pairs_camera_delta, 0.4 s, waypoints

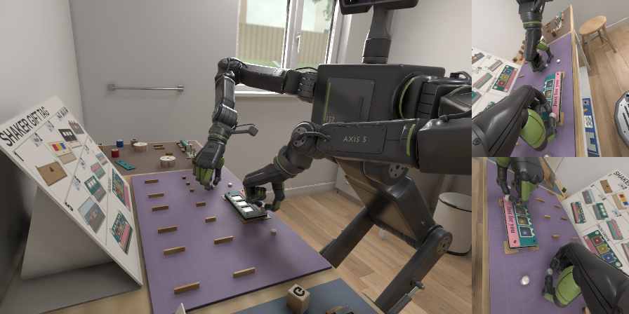R -70 92 807, -6 95 31, -37 27 -89, 8, tips 18 31 106, 18 63 108, 6 43 74, -10 40 66, -21 39 60. L 62 128 658, -5 95 30, 80 22 -56, 2, tips 17 -34 106, 19 -57 108, 6 -44 63, -10 -42 56, -22 -42 51. Base. Camera 345, 5 -95 -31

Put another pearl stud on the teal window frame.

R: position x=+0 y=+1 z=+1 rotation rx=+0.0 ry=+0.1 rz=+0.0 grip=-8 thumb thumb_x=+0 thumb_y=+4 thumb_z=+0 index index_x=+0 index_y=-7 index_z=+0 middle middle_x=+0 middle_y=+0 middle_z=+1 ring ring_x=+0 ring_y=+0 ring_z=+1 little little_x=+0 little_y=+0 little_z=+1 | L: position x=+0 y=+0 z=+0 grip=+8 thumb thumb_x=+0 thumb_y=+6 thumb_z=+1 index index_x=+0 index_y=-6 index_z=+0 middle middle_x=+0 middle_y=+0 middle_z=+0 ring ring_x=+0 ring_y=+1 ring_z=+0 little little_x=+0 little_y=+0 little_z=+0 | base forward=+0 left=+0 turn_left=+0.0
